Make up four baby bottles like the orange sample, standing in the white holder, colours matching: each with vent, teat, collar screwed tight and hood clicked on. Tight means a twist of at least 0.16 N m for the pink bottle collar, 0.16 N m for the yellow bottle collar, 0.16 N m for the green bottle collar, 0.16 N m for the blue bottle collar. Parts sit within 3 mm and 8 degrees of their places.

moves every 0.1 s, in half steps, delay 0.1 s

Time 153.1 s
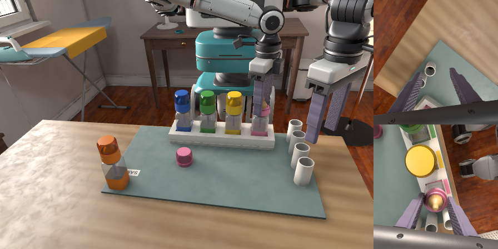C534 R552602420500600500566500575052e482510432 L570585363500600500418500443064e627513411

R500502500500594500500
R500502500500596500500
R500502500500596500500
R500502500500594500500
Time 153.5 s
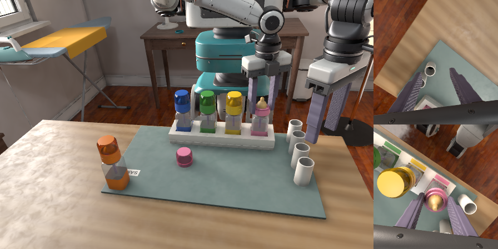C534 R552602420500600500599500514052e484506433 L570585363500600500418500443064e627513411

R500502500500584500500
R500502500500572500500e513480509
R500502500500554500500
R500502500500538500500
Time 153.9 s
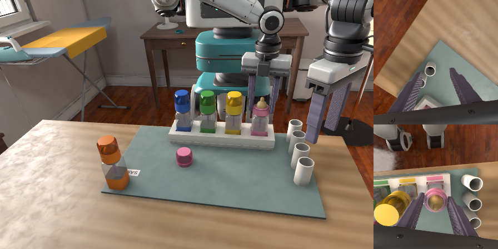C534 R552602420500600500588500453052e486502435 L570585363500600500418500443064e627513412

R500502500500522500500
hold
hold
R500502500500504500513
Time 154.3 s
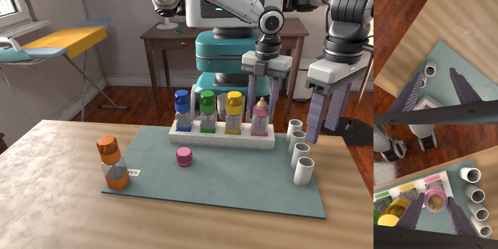C534 R552603420500600500579500439052e487501436 L570585363500600500418500443064e627513412

hold
hold
hold
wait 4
R500496500
